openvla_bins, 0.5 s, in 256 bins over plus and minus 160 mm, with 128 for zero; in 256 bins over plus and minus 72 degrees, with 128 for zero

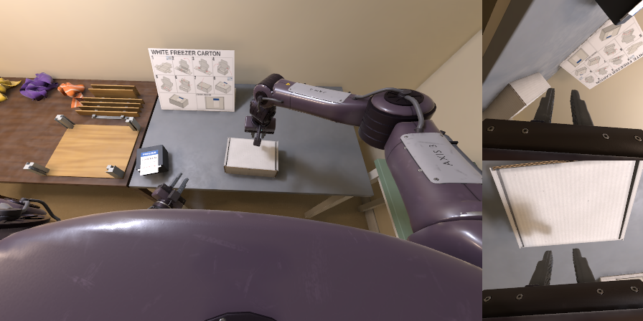R 71 -108 772, 2 25 97, -100 -8 4, 30. L -240 74 744, 30 -69 66, -61 -67 -43, 24. Base. Camera 807, 0 -45 -89

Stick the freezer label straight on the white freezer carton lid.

129 127 127 128 128 128 70 28 140 142 159 90 158 56 128 128 128
